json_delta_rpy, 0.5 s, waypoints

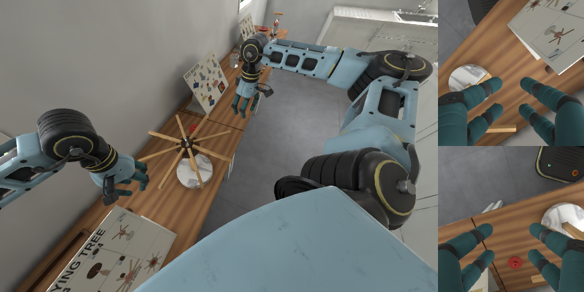R 443 -391 339, -1 1 -100, -26 97 1, 41, tips 18 -29 131, 19 29 131, -19 29 131, -19 -29 131. L 379 72 333, 0 -1 -100, 19 98 -1, 20, tips 19 18 131, 19 -18 131, -19 -18 131, -19 18 131. Base. Camera 114 -43 738, 48 -33 -81, -56 -83 0

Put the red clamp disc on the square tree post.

{"right": {"position": {"x": 0.0, "y": 0.6, "z": 0.3}, "rotation": {"roll": -0.1, "pitch": 0.0, "yaw": 0.0}, "thumb": {"thumb_x": 0.0, "thumb_y": -0.2, "thumb_z": 0.0}, "index": {"index_x": 0.0, "index_y": 0.3, "index_z": 0.3}, "middle": {"middle_x": 0.0, "middle_y": 0.1, "middle_z": 0.3}, "ring": {"ring_x": 0.0, "ring_y": 0.1, "ring_z": 0.1}}, "left": {"position": {"x": -6.6, "y": 86.1, "z": 8.6}, "rotation": {"roll": 0.7, "pitch": 0.2, "yaw": 0.0}, "index": {"index_x": 0.0, "index_y": 0.4, "index_z": -0.1}, "middle": {"middle_x": 0.0, "middle_y": -0.1, "middle_z": 0.0}, "ring": {"ring_x": 0.0, "ring_y": -0.5, "ring_z": -0.1}}}
